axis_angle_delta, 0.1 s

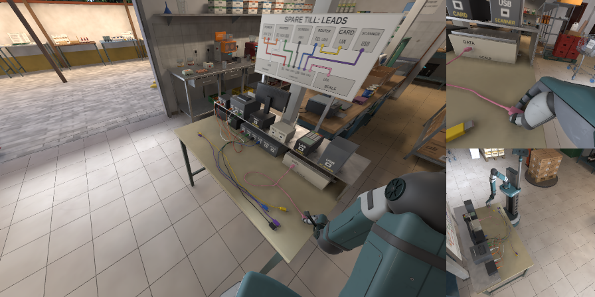R 496 36 15, 26 45 -85, 80 -60 -7, 5, tips 16 32 125, 16 60 125, 6 44 69. Base. Head 32 42. Camera 10 218 766, 63 40 -67, 54 -84 0

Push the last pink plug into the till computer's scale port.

position: -0.1 0.2 -0.1; rotation: -0.64 -0.21 0.74 6.1; gripper: 0.0; thumb: 0.0 0.6 -0.1; index: 0.0 -0.4 -0.1; middle: 0.0 0.0 0.0
base: 0.0 0.0 0.0
